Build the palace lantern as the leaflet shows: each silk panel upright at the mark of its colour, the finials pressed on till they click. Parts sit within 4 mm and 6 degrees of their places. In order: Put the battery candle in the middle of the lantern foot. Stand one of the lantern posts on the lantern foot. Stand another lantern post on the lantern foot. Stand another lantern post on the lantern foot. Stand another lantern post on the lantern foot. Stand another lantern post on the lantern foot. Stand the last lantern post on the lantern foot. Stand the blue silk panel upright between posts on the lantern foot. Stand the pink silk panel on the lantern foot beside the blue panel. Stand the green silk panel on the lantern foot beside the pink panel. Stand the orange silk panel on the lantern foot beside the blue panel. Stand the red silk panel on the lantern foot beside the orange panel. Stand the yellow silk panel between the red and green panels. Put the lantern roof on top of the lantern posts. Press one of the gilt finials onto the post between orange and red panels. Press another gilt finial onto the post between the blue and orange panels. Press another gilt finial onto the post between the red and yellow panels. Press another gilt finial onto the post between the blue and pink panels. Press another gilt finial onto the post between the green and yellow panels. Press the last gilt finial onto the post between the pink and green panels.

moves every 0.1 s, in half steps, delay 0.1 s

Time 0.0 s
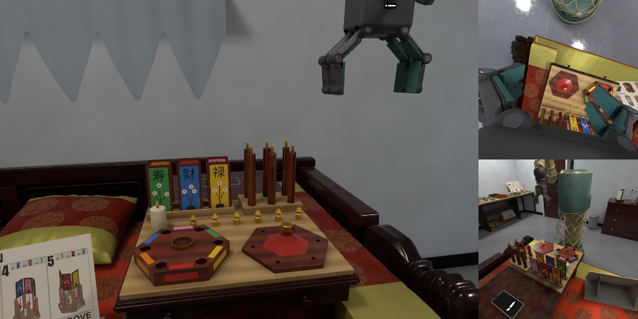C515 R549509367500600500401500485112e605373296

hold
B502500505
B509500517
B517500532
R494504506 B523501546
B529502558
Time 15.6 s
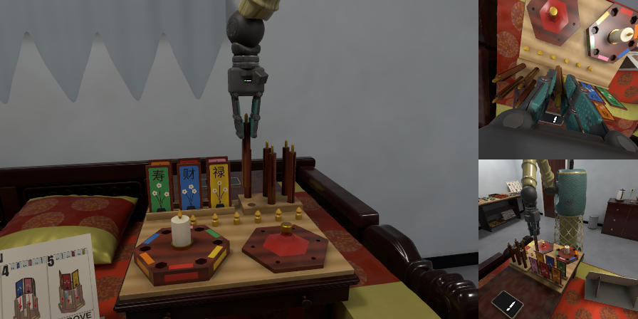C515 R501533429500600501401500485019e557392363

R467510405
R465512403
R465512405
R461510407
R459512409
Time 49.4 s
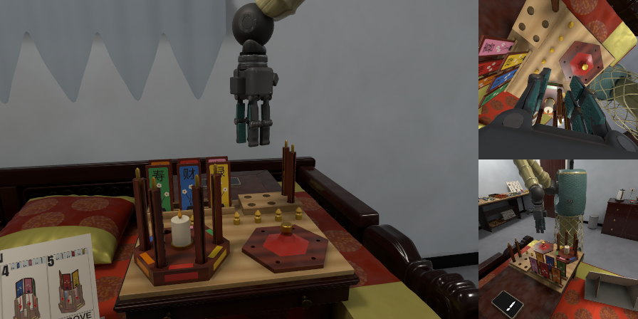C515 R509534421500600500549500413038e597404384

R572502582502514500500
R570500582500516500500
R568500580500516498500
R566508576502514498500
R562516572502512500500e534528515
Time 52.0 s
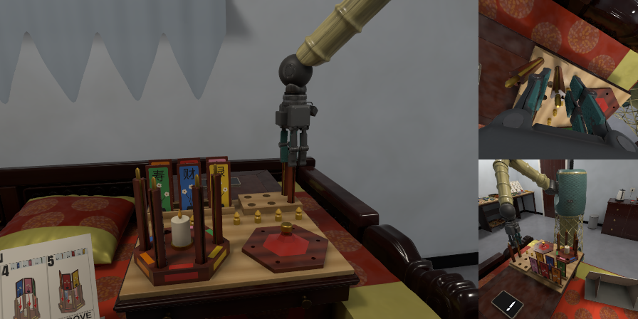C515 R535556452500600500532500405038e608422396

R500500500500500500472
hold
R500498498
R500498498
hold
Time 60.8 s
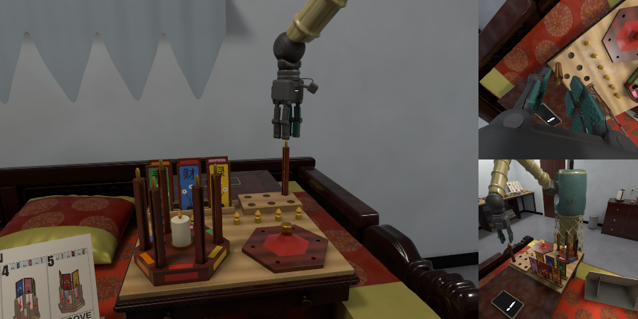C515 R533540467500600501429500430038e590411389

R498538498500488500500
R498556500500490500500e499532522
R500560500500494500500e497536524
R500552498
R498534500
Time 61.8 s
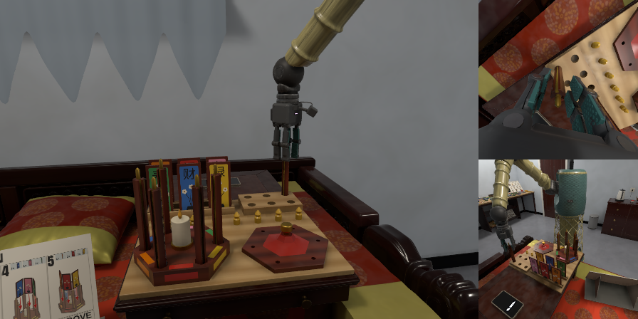C515 R533556467500600500434500425035e588420395

hold
hold
hold
hold
R500476498
R500450496
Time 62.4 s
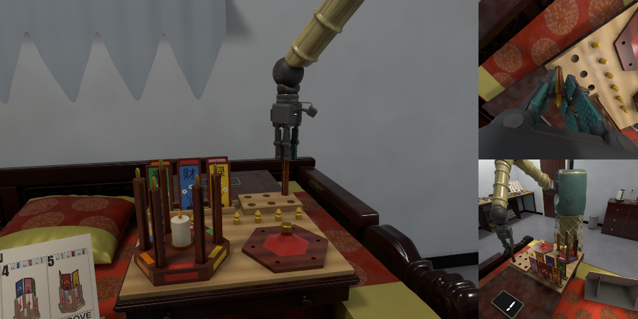C515 R533555467500600500434500425019e589419395

R494424488500504500500
R489418476500508500500
R475436449500514500500
R462466425500520500500
R448488416498524498500e455456461
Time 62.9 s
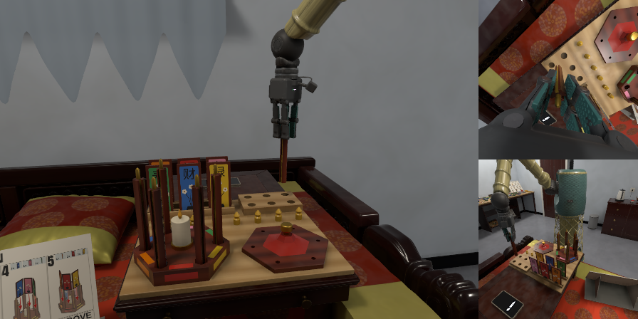C515 R528538456499600501426500433019e587405384

R438500420498526498500e445468466
R430506426498526500500
R424506430500524500500
R422504432500524500500
R420504432500526500500
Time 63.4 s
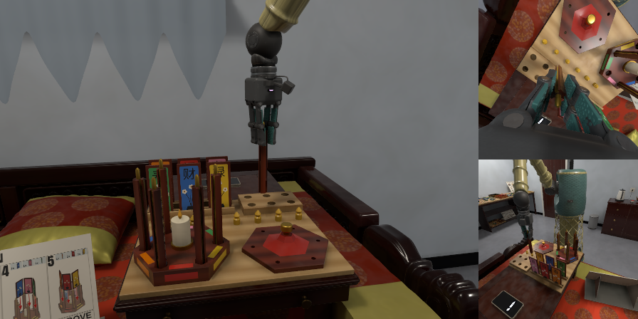C515 R510539436500600501412501453019e569397374

R420504434500524502500
R420506436498524502500
R420504440498524500500
R420504440500524500500e431500462
R420504440500522500500
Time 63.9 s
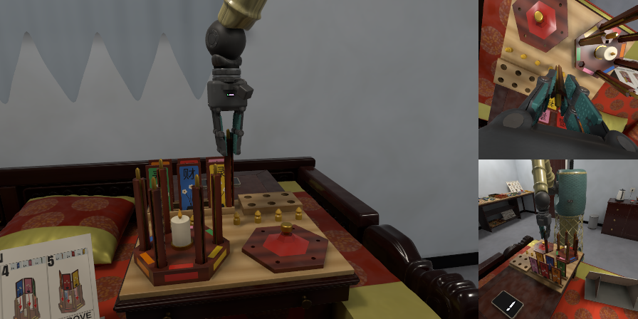C515 R488540418500600501403501475019e548396362

R428504444500518502500
R443504456500512502500
R463502471
R482500487
hold
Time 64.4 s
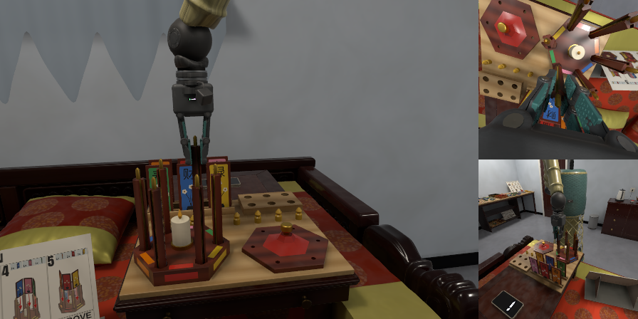C515 R474541407500600501401500484019e537396355

hold
hold
hold
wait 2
R502514502500502500500
R502530502
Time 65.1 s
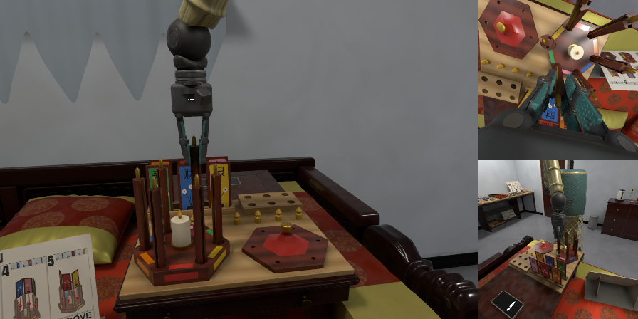C515 R474542408500600501401500484019e537397355

R502536502
R500532502
R500526498
R500520498
R500520500
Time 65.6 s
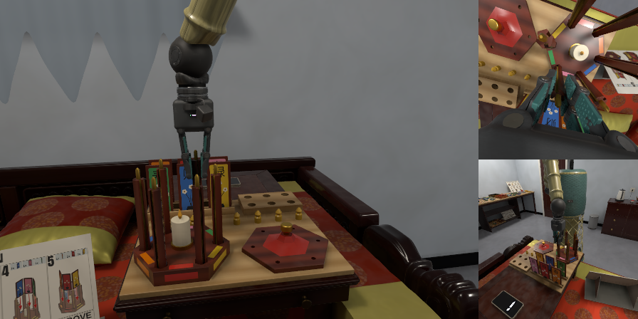C515 R475550408500600501401500485019e534401358

R500518500
R500510498
R500502498
hold
hold
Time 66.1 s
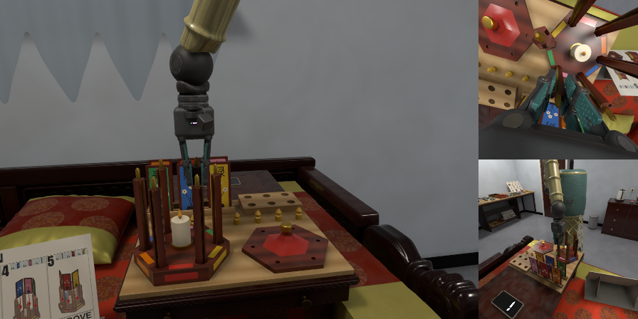C515 R475553408500600501401500485019e533403359

R500502500498500498519
hold
R500502498500500500500
hold
hold
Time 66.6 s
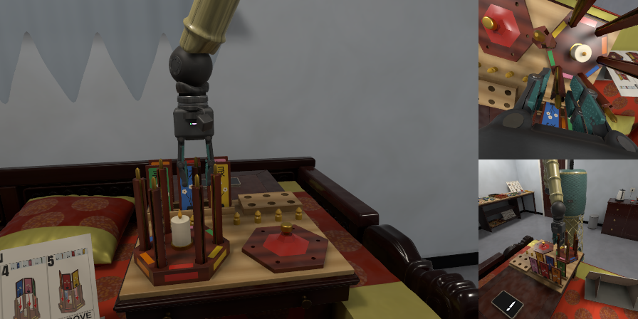C515 R475554408500600501401500485038e532403359

hold
hold
R500476500
R500450500500500500486
R500430500500498500500
R500420500500496500500
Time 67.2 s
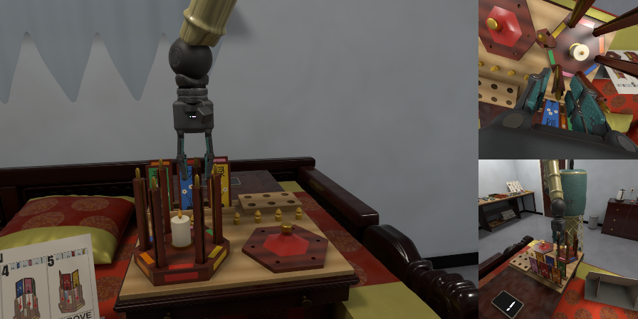C515 R475546408500600501401500485025e536398356

R498432506500484500500e538470493
R498454510500472500500
R497474518500466498500
R495484526500464498500
R491496528498466500500
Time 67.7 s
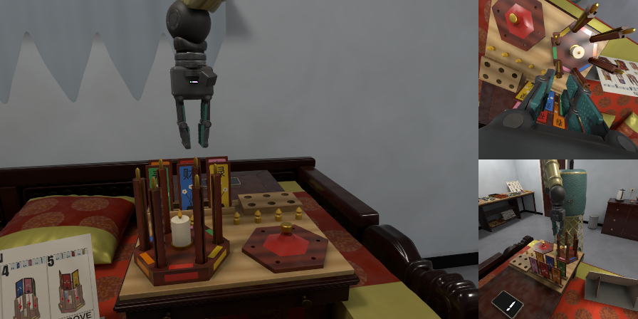C515 R474532411500600501407501463024e544394358

R491506528500466500500
R493512528500464500500
R493514526500464500500
R493514528500466500500
R493516526500466500500
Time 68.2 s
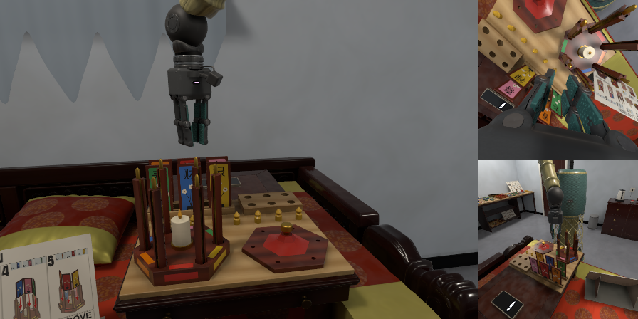C515 R472535419501600500425501434024e548401368

R493516526500466502500
R493516526500464502500
R493514526502464500500e513530534
R493516526502464500500
R493516526500466500500
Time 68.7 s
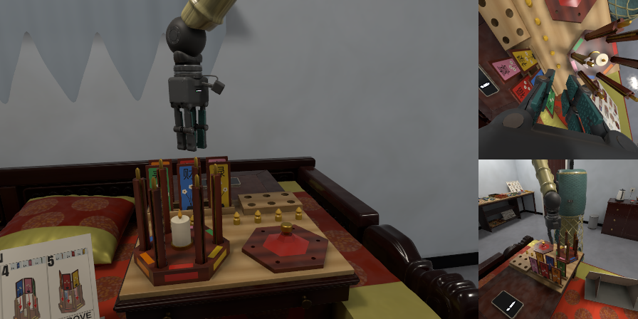C515 R470539426500600501452501412024e551409377

R493516526500466500500
R491516526500466500500
R493516526502466500500
R493516524500464500500
R493514526500464500500
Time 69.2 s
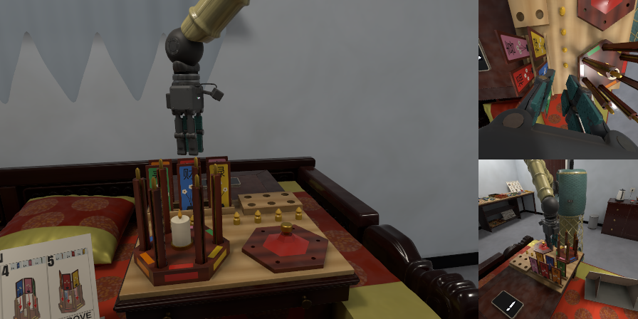C515 R467544433500600501483501401024e553418385

R495516528500466500500
R493516528500468502500
R493518528502474502500
R491516526502482500500
R494510514500490500500
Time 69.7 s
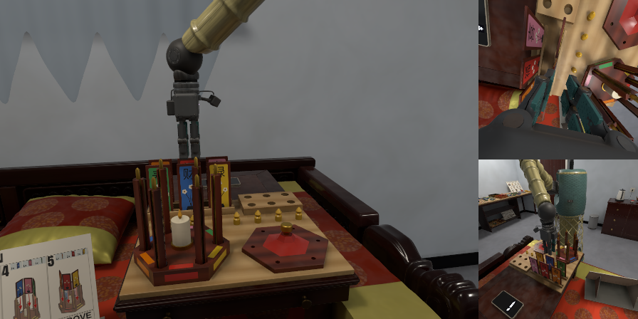C515 R465548441500600500513500401024e553427391

R498504504
hold
hold
hold
hold
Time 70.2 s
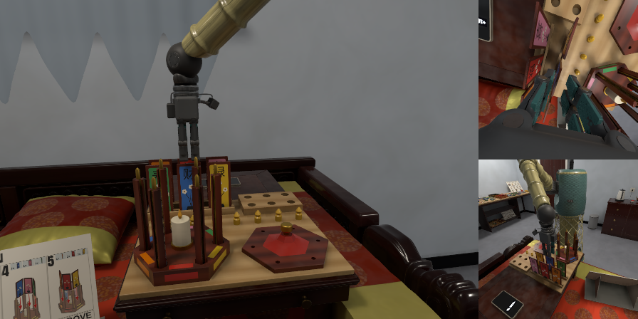C515 R465549442500600500516500401024e553428391

hold
R498518498
R494538496e492524510
R494546498
R498536500
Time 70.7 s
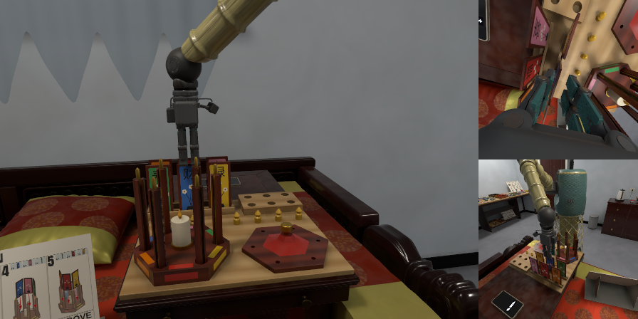C515 R464555442500600500516500401024e551432393

R502520498
hold
hold
R500500500500500500476
hold
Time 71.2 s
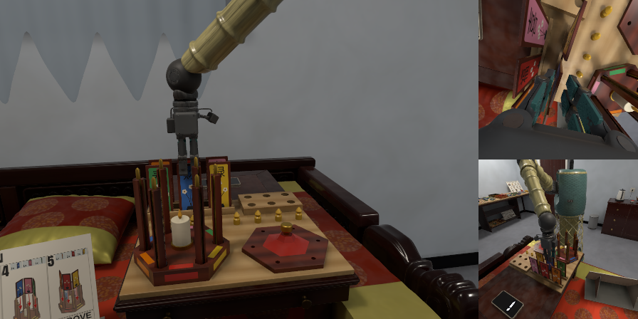C515 R464558442500600500516500401023e551434393

hold
hold
hold
hold
R498476498
R498448498
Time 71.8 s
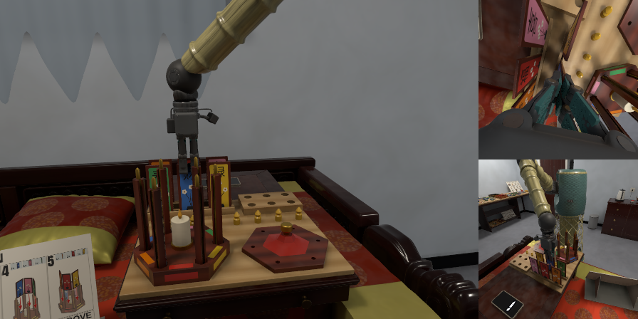C515 R464558442500600500516500401003e551433393

R496422492500492500500
R494414486500484500500
R487416476500476500500e520462485
R479428465500468500500e516470486
R477436459500464498500e508472486
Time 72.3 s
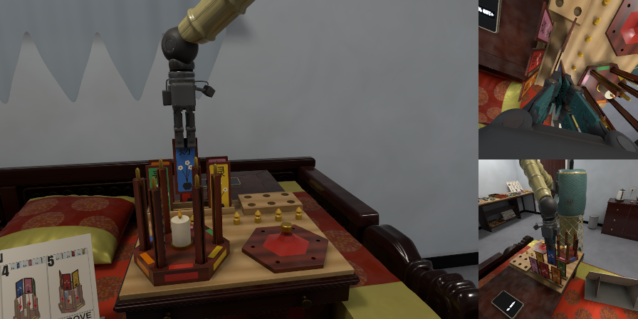C515 R462537437500600501530501405003e556422388

R473440455500464498500
R471444449498464500500
R472446447498464500500
R474446447500466500500
R474444445500464500500
